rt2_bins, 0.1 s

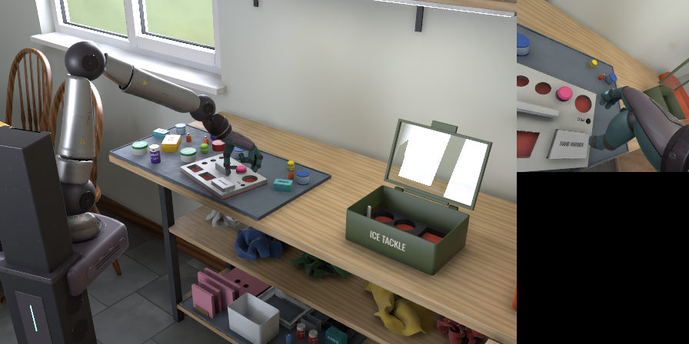R 456 -309 84, -7 -2 -100, 63 -77 -3, 65, tips 15 7 125, 24 87 125, 7 87 126, -10 41 64, -22 39 59. Base. Camera -1032 -972 879, 83 34 -44, 37 -93 -2

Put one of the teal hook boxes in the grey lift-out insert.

0 136 110 127 126 131 109 81 128 128 128 128 128 128 128 128 128 128 128 128 128 128 128 128 128 128
